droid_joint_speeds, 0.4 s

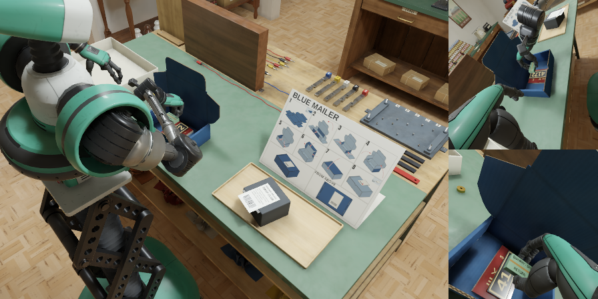R joints 40 -3 -76 83 2 -83 70, 399 164 921, 1 -1 -100, 99 12 0, 25, tips 14 26 124, 23 66 125, 6 66 125, -10 42 56, -22 42 51. L joints 40 123 -74 128 140 -29 -72, 261 392 1041, 0 0 -100, -71 70 0, 96, tips 15 12 123, 24 -106 124, 6 -106 125, -10 -40 66, -22 -39 60. Torso joints 400. Base. Camera -191 -793 1847, 47 52 -71, 74 -67 0

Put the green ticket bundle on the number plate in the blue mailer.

[0.22, -0.01, -0.44, -0.33, 0.22, 0.33, 0.38, 0.89, 0.000, 0.000, 0.000, 0.000, 0.000, 0.000, 0.000, 0.000, 0.000, 0.000, 0.000, 0.000, 0.000, 0.000, 0.000, 0.01, 0.01, -0.01, 0.00, 0.01, 0.00, -0.01, 0.00, 0.000, 0.000, 0.000, 0.000, 0.000, 0.000, 0.000, 0.000, 0.000, 0.000, 0.000, 0.000, 0.000, 0.000, 0.000, -0.001, 0.000, 0.000, 0.000]
